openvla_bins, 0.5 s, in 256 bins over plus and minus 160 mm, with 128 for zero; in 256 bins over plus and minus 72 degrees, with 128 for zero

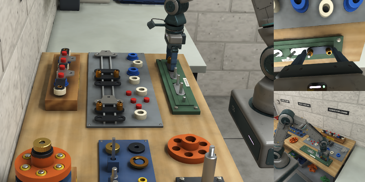R 130 -111 1738, -6 89 45, -9 -45 89, 90. Base. Camera 698, 5 -89 -44

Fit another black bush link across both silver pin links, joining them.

102 105 101 127 149 139 230 128 128 128
